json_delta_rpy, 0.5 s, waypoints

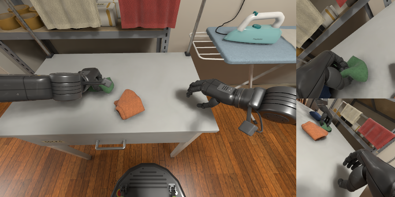R 409 -184 878, 28 27 -92, 65 65 39, 40, tips 15 19 125, 21 74 125, 4 75 125, -13 75 122, -27 77 109. L 512 223 847, 24 3 -97, -97 -9 -24, 16, tips 15 -29 125, 21 -60 126, 4 -62 125, -12 -61 122, -28 -63 109. Base. Head 0 46. Camera 152 -1 1254, 57 0 -82, 0 -100 0

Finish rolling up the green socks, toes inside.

{"right": {"position": {"x": 0.0, "y": 0.1, "z": 0.0}, "thumb": {"thumb_x": -0.2, "thumb_y": 0.4, "thumb_z": -0.6}, "index": {"index_x": -0.1, "index_y": 0.3, "index_z": -0.3}, "middle": {"middle_x": 0.0, "middle_y": 0.1, "middle_z": 0.0}, "ring": {"ring_x": 0.3, "ring_y": 0.5, "ring_z": -0.3}, "little": {"little_x": 0.4, "little_y": 0.4, "little_z": -0.1}}, "left": {"position": {"x": 5.7, "y": 0.7, "z": 0.3}, "rotation": {"roll": 0.0, "pitch": 0.1, "yaw": 0.0}, "grip": 0.00, "thumb": {"thumb_x": 0.0, "thumb_y": -4.4, "thumb_z": -0.5}, "index": {"index_x": 0.3, "index_y": 9.3, "index_z": -0.8}, "middle": {"middle_x": 0.0, "middle_y": 8.4, "middle_z": -0.3}, "ring": {"ring_x": -0.1, "ring_y": 9.4, "ring_z": 0.2}, "little": {"little_x": -0.2, "little_y": 11.3, "little_z": 0.1}}}
